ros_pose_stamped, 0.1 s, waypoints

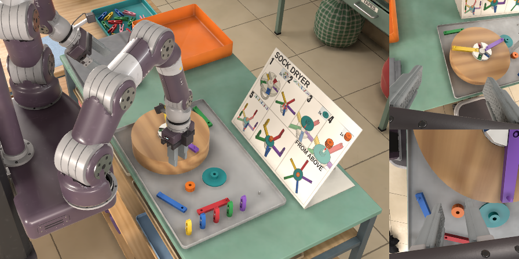R 378 -25 959, -6 -7 -100, 93 36 -8, 33. L 296 287 1133, 63 -27 -73, -39 -92 0, 94. Base. Camera -159 -1072 2247, 35 62 -71, 87 -49 1
right_pose: {position: {x: 0.3782, y: -0.0248, z: 0.9585}, orientation: {x: -0.565, y: -0.824, z: 0.046, w: 0.005}}
right_gripper: {position: 0.0326}
left_pose: {position: {x: 0.2964, y: 0.2872, z: 1.1327}, orientation: {x: 0.911, y: -0.187, z: 0.359, w: 0.075}}
left_gripper: {position: 0.0940}
base: {forward: 0.0000, left: 0.0000, turn_left: 0.000}

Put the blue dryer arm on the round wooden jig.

right_pose: {position: {x: 0.3451, y: -0.0637, z: 0.9385}, orientation: {x: -0.552, y: -0.832, z: 0.005, w: 0.052}}
left_pose: {position: {x: 0.2963, y: 0.2874, z: 1.1326}, orientation: {x: 0.912, y: -0.187, z: 0.359, w: 0.074}}
base: {forward: 0.0005, left: 0.0007, turn_left: 0.001}
